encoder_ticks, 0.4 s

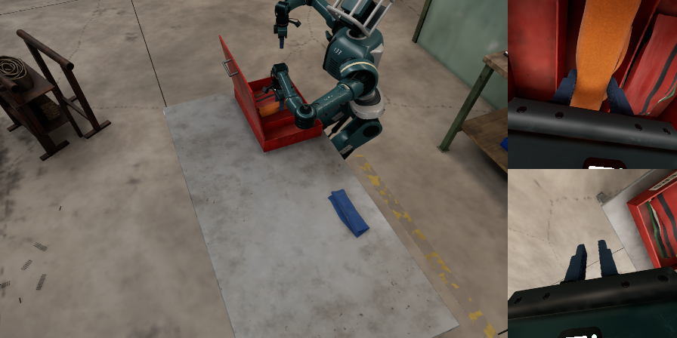R joints 100 67 -84 124 102 -100 58, 360 -267 186, 0 0 -100, -1 100 0, 20. L joints 84 41 -83 118 88 -94 -85, 386 133 101, -1 -1 -100, 34 -94 0, 46. Torso joints 334. Base. Camera 471 1518 1319, 3 -62 -78, -100 -1 -3
3187,2810,1092,3455,3207,905,2703,20,3006,2519,1100,3386,3050,975,1086,46,334,0,0,2048

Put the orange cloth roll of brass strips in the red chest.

3186,2811,1091,3456,3205,907,2703,20,2959,2525,1062,3384,2986,1021,1080,38,335,0,0,2048
